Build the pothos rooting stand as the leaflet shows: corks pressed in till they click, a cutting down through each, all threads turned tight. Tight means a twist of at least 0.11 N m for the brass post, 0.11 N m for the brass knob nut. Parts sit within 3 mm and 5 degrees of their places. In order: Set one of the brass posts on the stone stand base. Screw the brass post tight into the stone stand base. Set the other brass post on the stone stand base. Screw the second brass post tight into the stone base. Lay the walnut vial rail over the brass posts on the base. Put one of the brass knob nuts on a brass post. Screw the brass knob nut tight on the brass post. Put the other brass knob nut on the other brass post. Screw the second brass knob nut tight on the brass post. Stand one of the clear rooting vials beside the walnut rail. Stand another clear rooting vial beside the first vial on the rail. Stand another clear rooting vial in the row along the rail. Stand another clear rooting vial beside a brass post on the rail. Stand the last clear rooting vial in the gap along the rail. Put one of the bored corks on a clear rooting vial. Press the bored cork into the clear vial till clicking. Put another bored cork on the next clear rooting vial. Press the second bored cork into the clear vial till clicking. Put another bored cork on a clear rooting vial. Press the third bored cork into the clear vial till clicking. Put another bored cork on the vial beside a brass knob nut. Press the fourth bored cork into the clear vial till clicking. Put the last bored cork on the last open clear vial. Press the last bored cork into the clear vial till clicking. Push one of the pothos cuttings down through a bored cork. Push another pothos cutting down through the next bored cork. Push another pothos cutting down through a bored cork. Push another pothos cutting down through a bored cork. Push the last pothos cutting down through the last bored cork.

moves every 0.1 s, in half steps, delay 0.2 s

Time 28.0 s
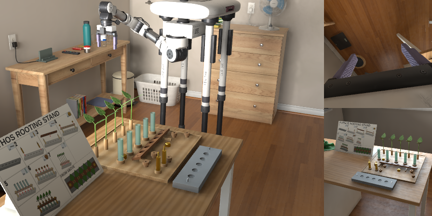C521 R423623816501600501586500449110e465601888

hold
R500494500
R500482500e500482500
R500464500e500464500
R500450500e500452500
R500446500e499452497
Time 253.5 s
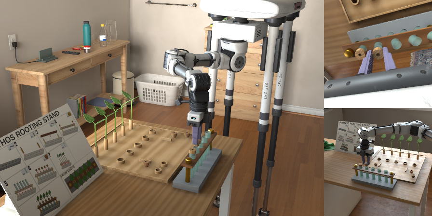C521 R542662578500600500536500593025e519604666

hold
hold
R500506500500500500510
R500506500500500500508
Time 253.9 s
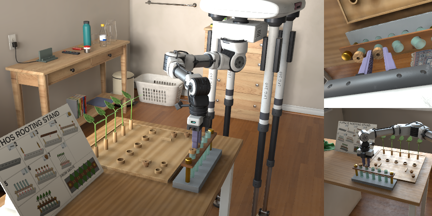C521 R542664578500600500536500593025e519605666

hold
hold
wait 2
R500496500
R500488500
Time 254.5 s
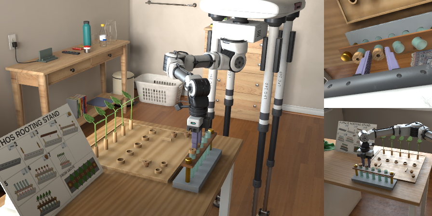C521 R542665578500600500536500593033e519606666

R500480500e502480501
R500474500e503480499
R500476500
R500486500
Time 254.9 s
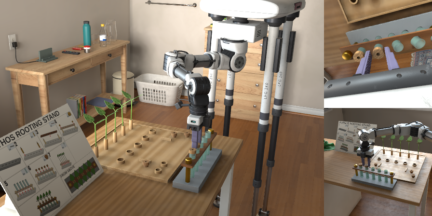C521 R542662578500600500536500593033e519603667

R500494500
hold
R500500500500500500479
hold
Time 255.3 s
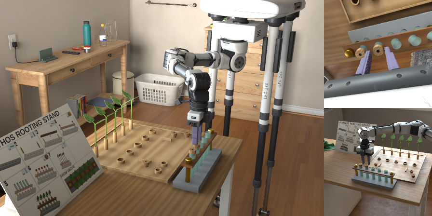C521 R542660578500600500536500593033e519602667

hold
hold
hold
hold
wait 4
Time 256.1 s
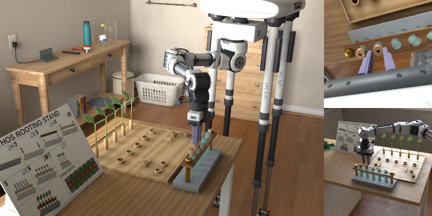C521 R541660578500600500536500593013e519602667

R500506500
R500518500
R500528500
R500532500
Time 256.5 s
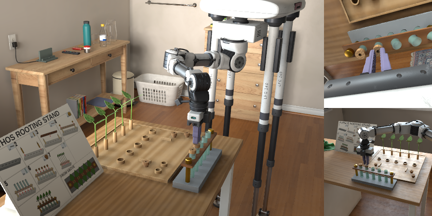C521 R542662578500600500536500593012e519603666

R500532500
R500532500
hold
hold
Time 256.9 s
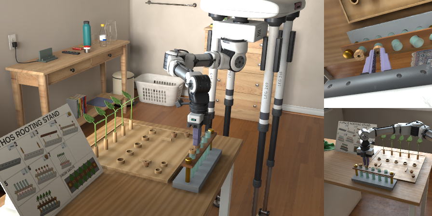C521 R542662578500600499536501593012e519604666

R497514501
R496500500503502499525
R485488503503506499500e498488504
R468482508500514500500e492482514
R439492517499540502500e483488527
R412512523500568500500e477504535
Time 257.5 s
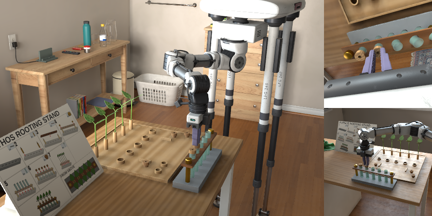C521 R540661579500600501539499592028e518602667

R394530527501592498500e474514540
R388540530500604500500e476516537
R385546531500608500500e478518536
R387548528498606499500e482522529
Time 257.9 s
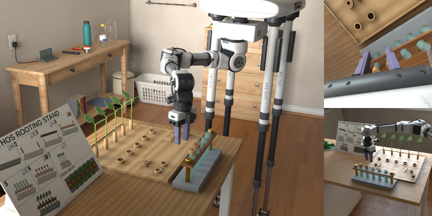C521 R522664583500600501579499562037e514604675

R396552528500598500500e487526525
R410550524500584500500e491524516
R439544517499554502500e494520506
R463536510499526502500
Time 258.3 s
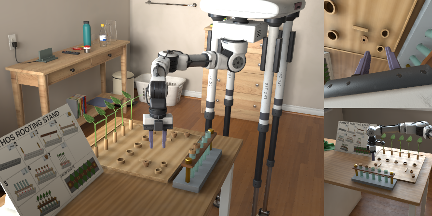C521 R500674589500600501600500495037e511609679

R485520503
R495506502500502500500
hold
hold
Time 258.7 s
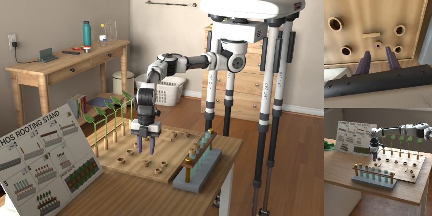C521 R493680591500600500597500476037e510612680

R502510501
R502522501502500501500
R502540501
R501550498
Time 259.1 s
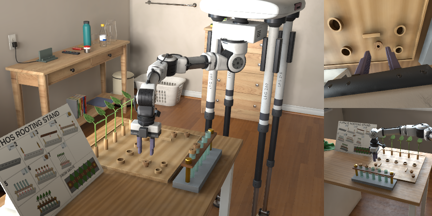C521 R494682591500600501597500476037e510613680

R501546498
R500532500
R500516500
R500508500
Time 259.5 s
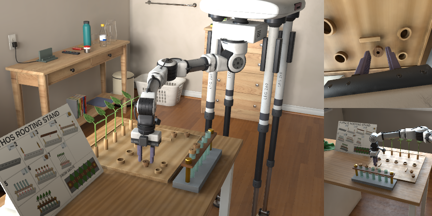C521 R494690591500600501597501476037e511618679

hold
hold
R500500500501500498463
hold
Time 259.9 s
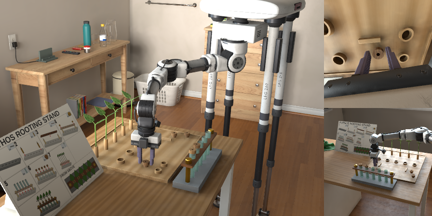C521 R494691591500600501597501476037e511618679

R500500500500500500500
hold
hold
hold
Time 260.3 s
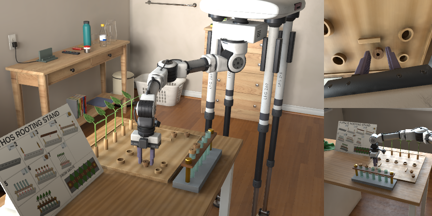C521 R494691591500600501597500476026e511618679

hold
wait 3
R501484498500498500500
R504462500500494500500e497476501
R518430501500476500500e494458506
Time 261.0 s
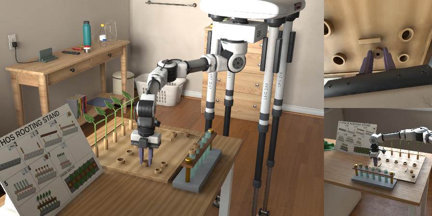C521 R494691591500600501597500476024e511618679

R534408500500452500500e495446509
R563402498500430500500
R585408498501416498500
R607418496501410498500e503458504
